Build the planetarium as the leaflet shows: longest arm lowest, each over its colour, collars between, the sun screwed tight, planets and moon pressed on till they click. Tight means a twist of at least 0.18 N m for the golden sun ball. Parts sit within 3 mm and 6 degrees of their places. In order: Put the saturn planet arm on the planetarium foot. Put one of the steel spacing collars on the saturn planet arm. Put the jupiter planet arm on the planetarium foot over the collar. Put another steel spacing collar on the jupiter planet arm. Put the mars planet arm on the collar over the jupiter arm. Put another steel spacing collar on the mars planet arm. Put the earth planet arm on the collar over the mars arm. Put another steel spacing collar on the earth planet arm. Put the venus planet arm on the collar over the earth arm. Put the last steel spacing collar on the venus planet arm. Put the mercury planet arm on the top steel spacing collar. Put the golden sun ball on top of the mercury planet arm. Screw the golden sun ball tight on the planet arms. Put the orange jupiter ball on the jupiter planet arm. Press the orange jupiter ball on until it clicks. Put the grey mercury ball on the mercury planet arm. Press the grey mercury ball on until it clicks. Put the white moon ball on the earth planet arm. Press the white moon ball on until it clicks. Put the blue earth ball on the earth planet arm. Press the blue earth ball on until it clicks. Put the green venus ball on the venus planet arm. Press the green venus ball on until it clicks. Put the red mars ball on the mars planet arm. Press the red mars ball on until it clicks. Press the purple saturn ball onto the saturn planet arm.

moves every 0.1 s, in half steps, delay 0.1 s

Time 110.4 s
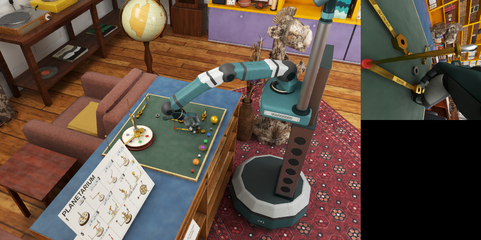C541 R512802573541584465565500576011t515529624i515566625m506544568e552719586

R500470500m500500497
R496464502494496504500
R490464501486490505500m500500497
R476458502469476512500
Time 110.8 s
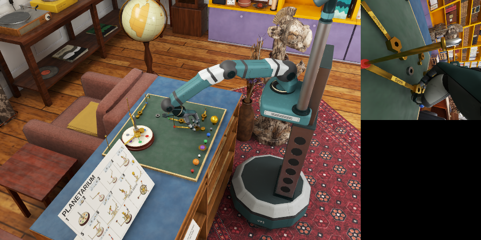C541 R511796573541583463562505578011t515529624i515566625m506544565e553713587

R462450501457464517500
R454444501450454523500t501519494m500501499
R450442500452448527500
R448442498454444529500
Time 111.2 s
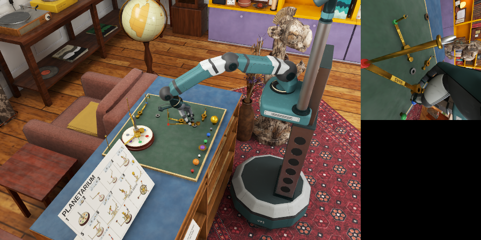C541 R503786572542576450538535586011t515529624i515566625m506544563e555706590

R446442496458440529500
R444444494464436531500
R444444492468434532500
R445446490472434532500
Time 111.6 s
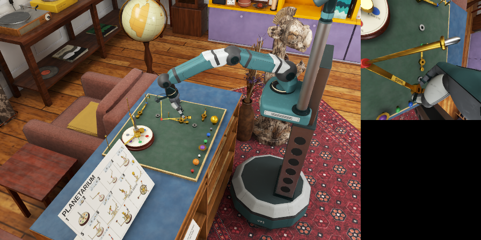C541 R492774571549571449491562578011t515529624i515566625m506544563e558698592

R445446490478434532500
R445448488481432535500
R445448486485430535500
R443450484489430535500
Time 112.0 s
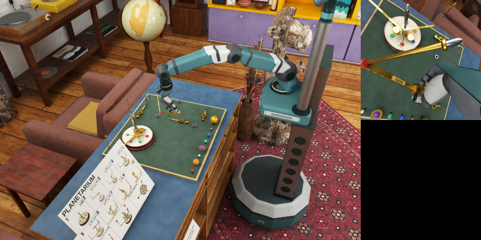C541 R480761569554577466438563547011t515529624i515566625m506544563e559695593

R443454484495430536500
R445458482499430538500
R445460482503430538500
R445462480507432541500
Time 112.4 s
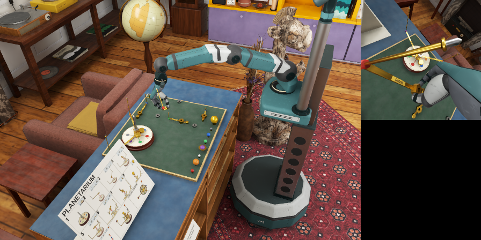C541 R469753567545588487412547512011t515529624i515566625m506544563e558696592

R443468480511434541500
R443474480515434541500
R441482480519436541500
R437492479521438544500
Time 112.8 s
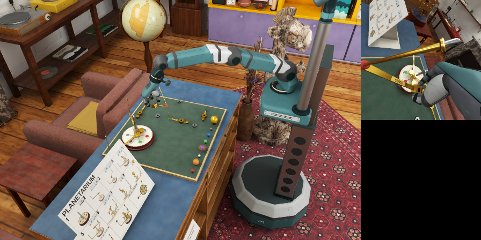C541 R456747564519598511407521470011t515529624i515566625m506544563e558698590

R437502479525440546500
R435516481529442546500
R435526485531448546500
R441538490529458542500
